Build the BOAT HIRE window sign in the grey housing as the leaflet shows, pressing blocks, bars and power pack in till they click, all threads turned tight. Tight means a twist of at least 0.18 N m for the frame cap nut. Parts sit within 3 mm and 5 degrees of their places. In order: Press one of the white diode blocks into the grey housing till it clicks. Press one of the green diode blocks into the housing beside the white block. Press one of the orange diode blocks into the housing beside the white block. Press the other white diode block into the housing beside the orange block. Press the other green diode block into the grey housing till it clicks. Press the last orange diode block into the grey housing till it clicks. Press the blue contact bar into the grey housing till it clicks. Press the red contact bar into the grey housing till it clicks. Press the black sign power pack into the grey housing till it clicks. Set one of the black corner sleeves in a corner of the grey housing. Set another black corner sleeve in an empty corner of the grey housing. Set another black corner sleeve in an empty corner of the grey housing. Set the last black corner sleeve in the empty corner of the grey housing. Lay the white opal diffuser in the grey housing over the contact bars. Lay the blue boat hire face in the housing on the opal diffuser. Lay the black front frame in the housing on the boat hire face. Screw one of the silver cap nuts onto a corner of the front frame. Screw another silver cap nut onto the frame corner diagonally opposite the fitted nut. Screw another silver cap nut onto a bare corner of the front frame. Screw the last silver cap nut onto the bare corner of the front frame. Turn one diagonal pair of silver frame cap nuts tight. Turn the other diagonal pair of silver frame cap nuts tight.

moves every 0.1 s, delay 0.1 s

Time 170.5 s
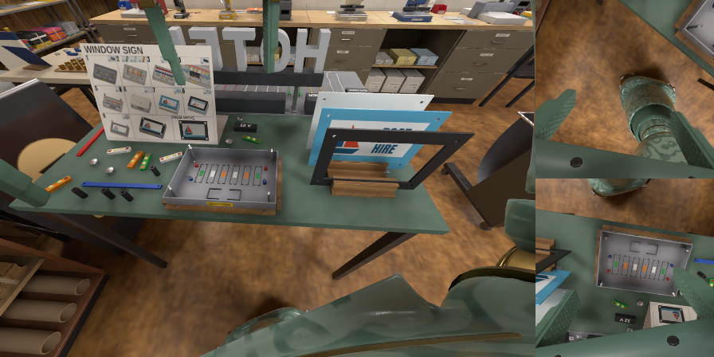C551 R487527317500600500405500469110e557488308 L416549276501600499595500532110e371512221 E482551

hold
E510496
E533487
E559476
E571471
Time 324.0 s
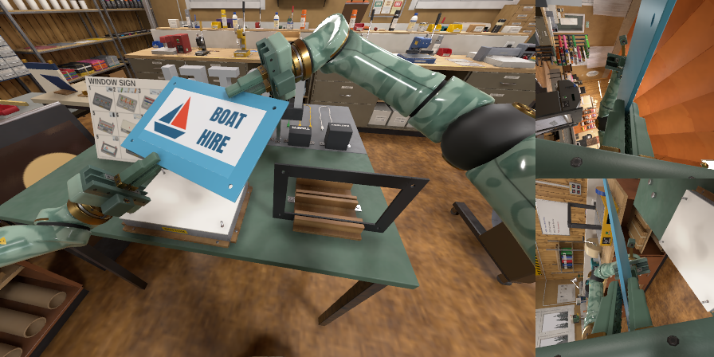C544 R481534342410535474522589541025e576533304 L450552319579458545476412460003e364549240 E500544

hold
R508496502
R521491506
R536491503504499499500 L497503497499499500500
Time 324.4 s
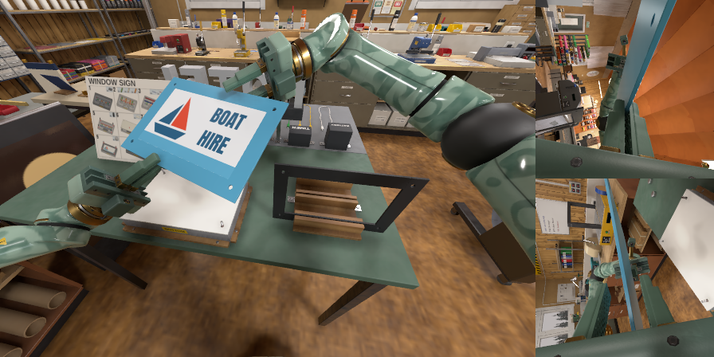C544 R482533343410535473523589540036e577533303 L450552319579458545476412459003e364549241 E500544

R547497496511497496500 L492511493496497501500
R551506486517494493500 L485523492491493502500
R551515477523492491500 L478536495486488504500
R550521472526491490500 L474544498482486506500
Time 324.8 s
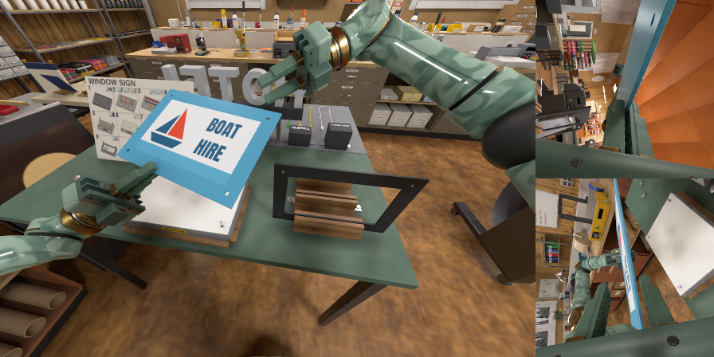C544 R501532342413543476525580554036e590530299 L446558317577464553481408465003e363547236 E500544

R551523471527491490500 L473547499480486507500
R551522471527491489500 L476544499482487506500
R551522472527491489500 L480541498485489504500
R549521473527491489500 L487535498490493502500
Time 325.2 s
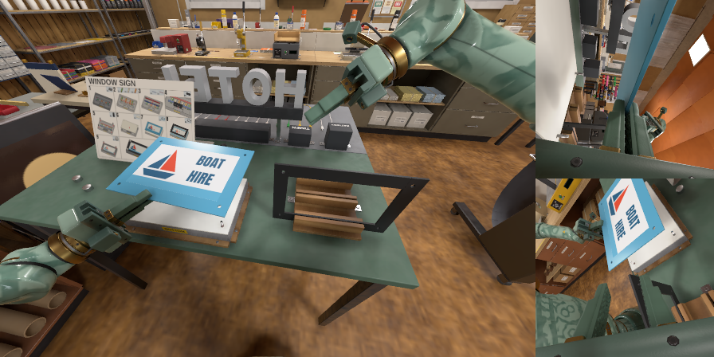C544 R523542330423563487526549583036e611530287 L434579317565491575495400491003e362541228 E500544

R548520474526491489500 L494529499496497501500
R542517477523492491500 L498518500
R532513482517494493500 L500507499
R520508488511496495500
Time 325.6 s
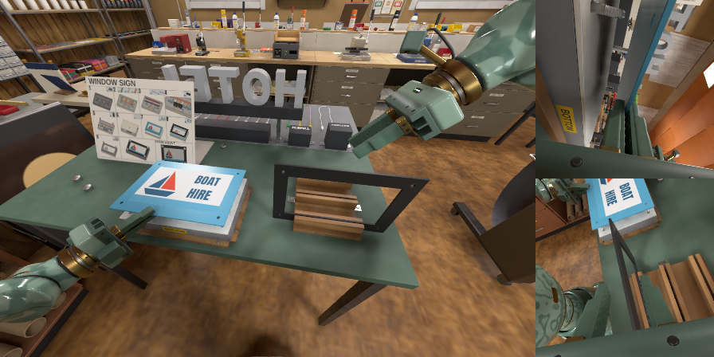C544 R543550319433574505519510598036e628532268 L431592317560500580498400501003e362544230 E500544

hold
R502501499
hold
hold
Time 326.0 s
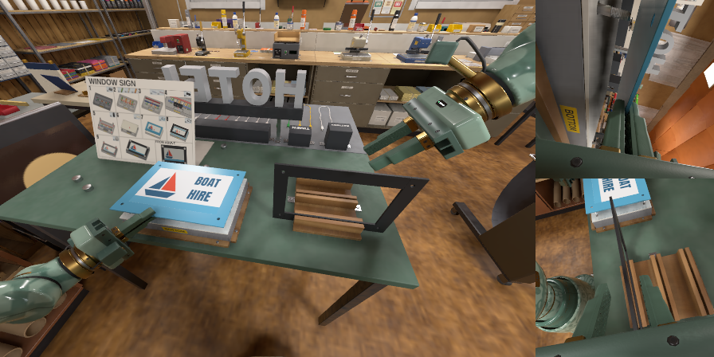C544 R548552316436576510516500599036e631533262 L431592317560500580499400501003e363544230 E500544

hold
hold
L500498500
hold
L501498500
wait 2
L501502500501499499500
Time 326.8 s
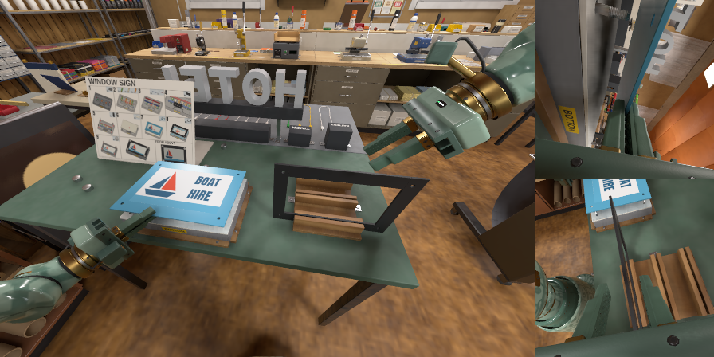C544 R548552316436577510516500599036e631533262 L431592317560500580498400501003e363544230 E500544

L502506500
L502508500
L500507500
L500506500
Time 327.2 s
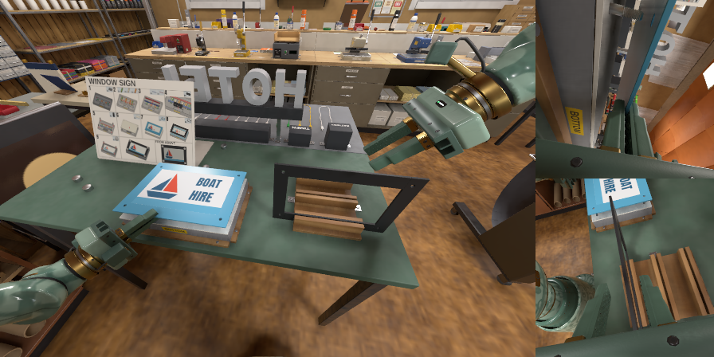C544 R548552316436577510516500599036e631533262 L431594317559500581498400501003e363546231 E500544

L500505499
L500502499
hold
hold
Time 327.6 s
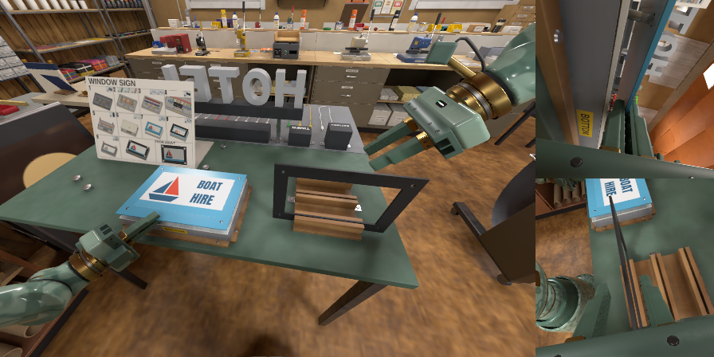C544 R548552316436577510516500599036e631533262 L431597317559500581498400501003e363547232 E500544

R500509499e501501498 L500499500500500500500
R500519499e502503496 L500499500499500500500
R501523499 L501498500499500500500
R501523499500499500500 L501498499499500500500
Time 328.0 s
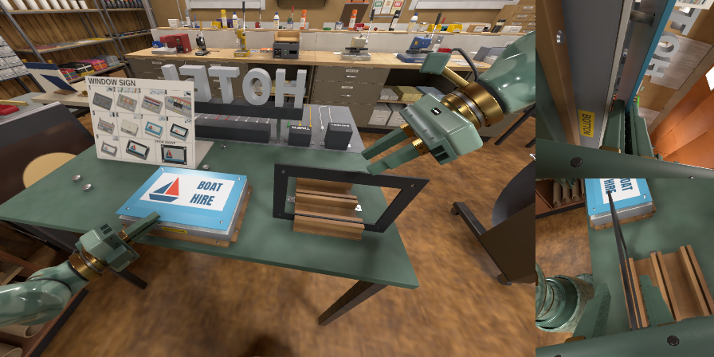C544 R548556316436577510516500599036e632534261 L431597317559502581499400503003e363547232 E500544

R500522499
R500518499 L500498500501500499500
R500509499
hold
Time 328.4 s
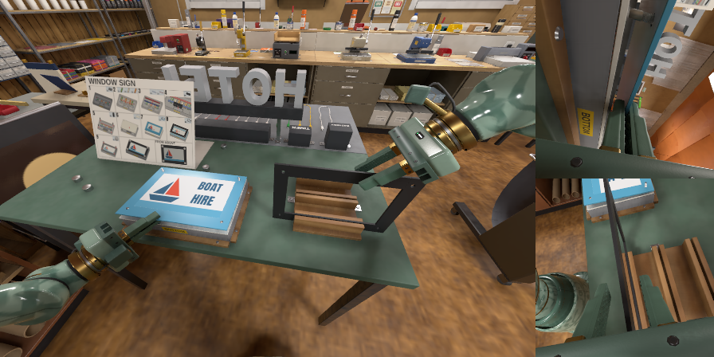C544 R548566316436576509515501599036e633537260 L431597317559503581499400505003e363546232 E500544

R500500500 L500499499
R500500500500500500464 L500499499501500499510
L500499500501500499506
hold
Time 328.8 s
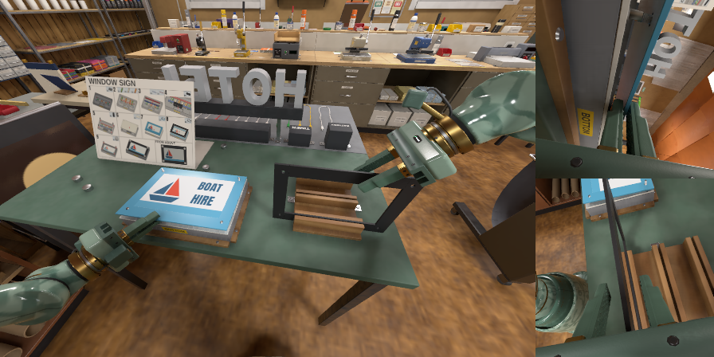C544 R548567316436577509515501599030e633537260 L431597317559503581499400505014e363546232 E500544

L500499499
L500499498
L497499491
L493499484
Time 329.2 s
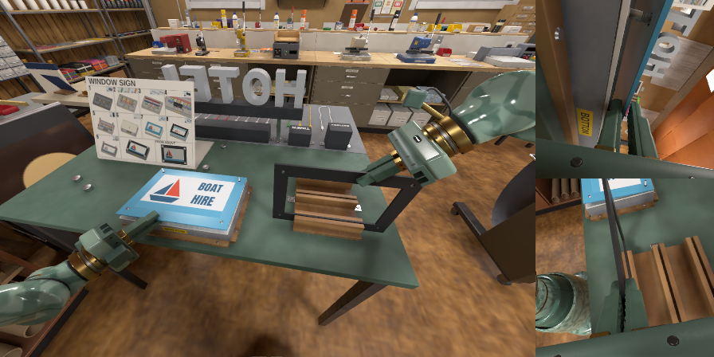C544 R548567316436577509515501599005e633537260 L431597317559502581498400504009e363546232 E500544

L492499481
R500499499 L493500483
L496500490
hold
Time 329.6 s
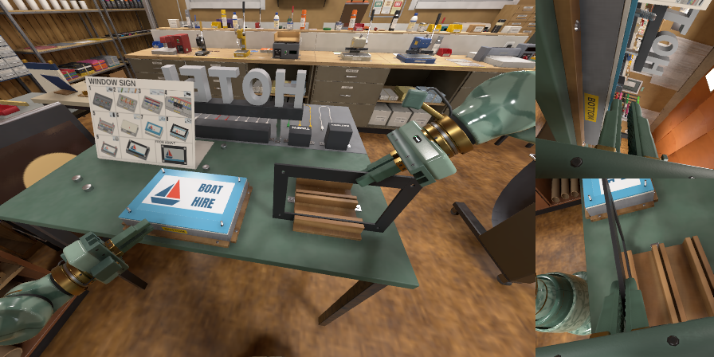C544 R548567316436577509515500599005e633537260 L428597310559502581498400504009e362542228 E500544

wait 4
L500500500
hold
hold
R500487499 L500487499
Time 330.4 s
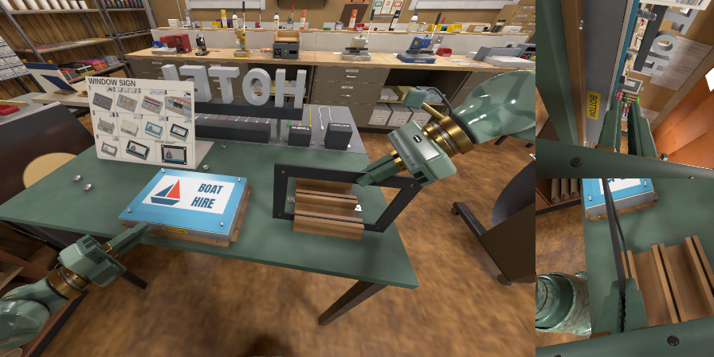C544 R548567316436577509515500599005e633537260 L428597309559502581498400504009e362542228 E500544

R500474499 L501473500501501500531
R500466499 L505463502505504499500
R500463499 L510458503510507497500
R500456500 L514455505516511495500
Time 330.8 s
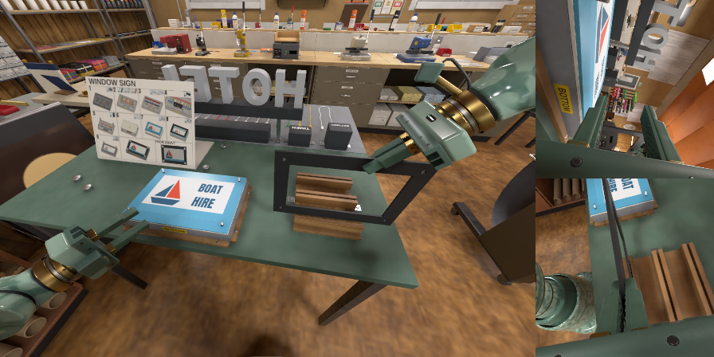C544 R548556316437577509515501599005e632535262 L429585310562497578497400499040e362537225 E500544

R497451500499500501500 L517456506520514494500
R487453504496501502500 L518457507522515494500
R475460509492503504500 L518459506521515494500
R462474514486505506500e474483532 L514467504517513495500
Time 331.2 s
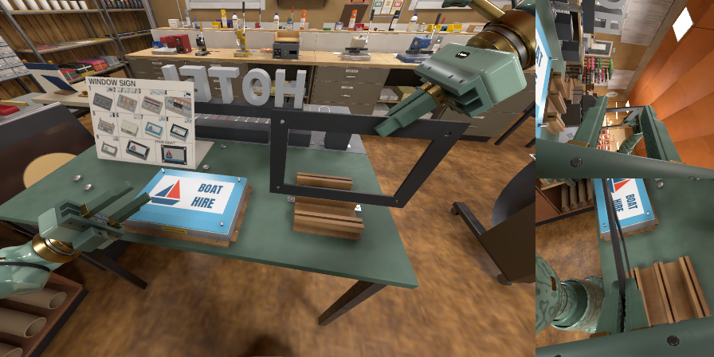C544 R544536318436576506516506599005e627528268 L437566313575471560486405472040e362540228 E500544

R453485516480507508500 L510476503513509496500
R449492518478507508500 L505486501507505497500
R447496519479507508500
R447498519479507509500 L500499499501500500500
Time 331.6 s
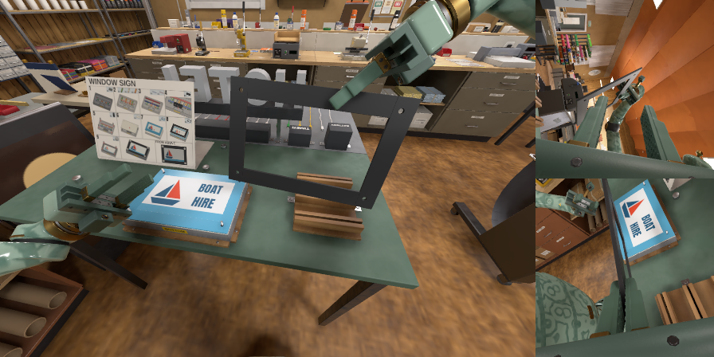C544 R524530325428569491523536590005e614523283 L440557314579459545477412459040e363545234 E500544

R447499520478508509500 L500500499
R448501520477508509500
R448503520477508509500
R450506519477508509500
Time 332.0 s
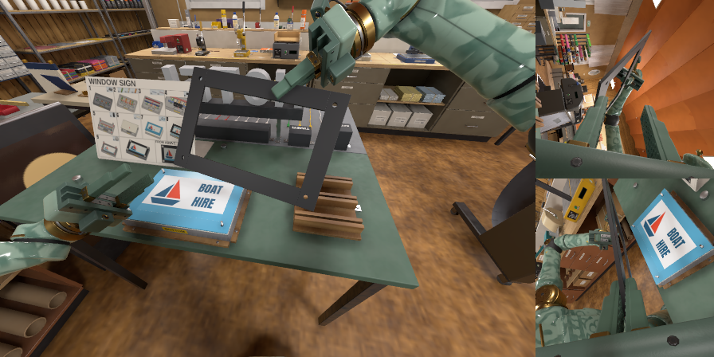C544 R501530333418554478525567570005e596526296 L441557314579458545477412459040e363545234 E500544

R454509518478508509500
R464509515482506507500
R475507511487504505500
R487504505493503503500
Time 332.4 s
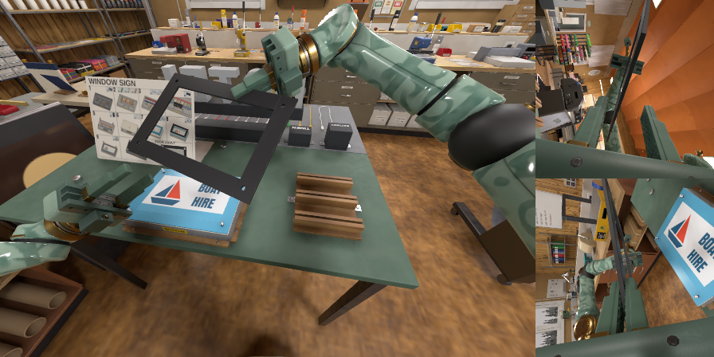C544 R483533340411537473523587544005e579533303 L441557314579458545477412459040e363545234 E500544

hold
hold
hold
L509493505499500500500
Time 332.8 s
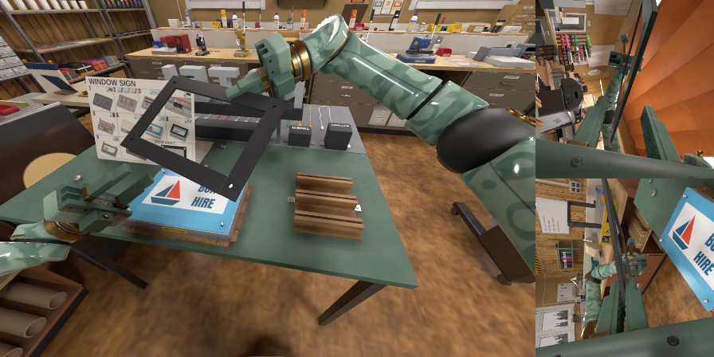C544 R481534341410535473522589541005e576535304 L440557314579458545477412459040e363545234 E500544

R500499500500500501500 L518486511
L521485512499500499500
L519488510
L511493506
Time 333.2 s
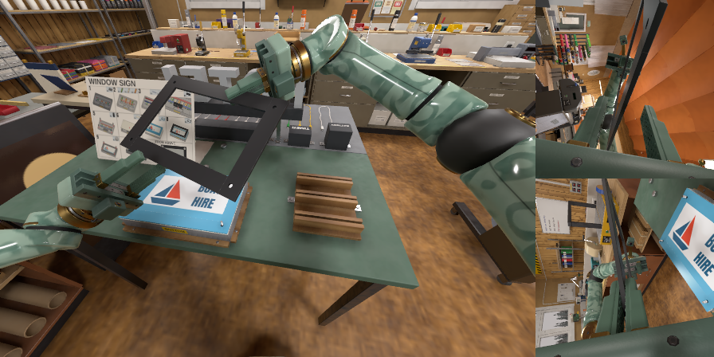C544 R481534342410535473522589541005e576535304 L448552318579458545476411460040e363548238 E500544

L504497501
hold
L500500499500500501460
hold
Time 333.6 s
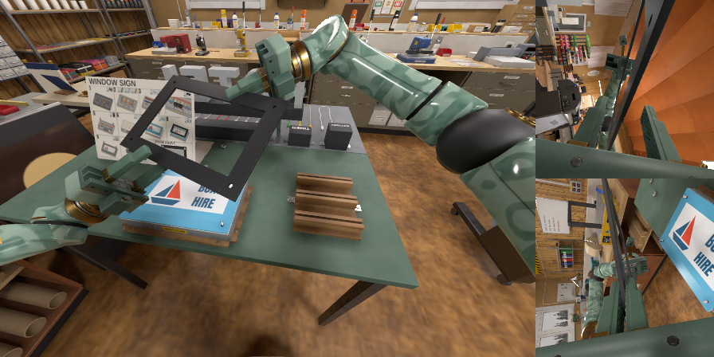C544 R481534342410535473522589541005e576535304 L450551319579459545476411460040e364550240 E500544

L500499499500500500500
L500499499
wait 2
R500500499500500500531
hold
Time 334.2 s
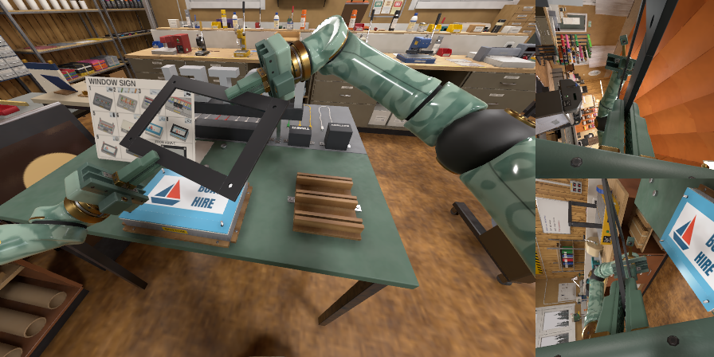C544 R481534342410534473522589540005e576535304 L450551319579459545477411460004e364549240 E500544

hold
hold
R508496502
R521491505
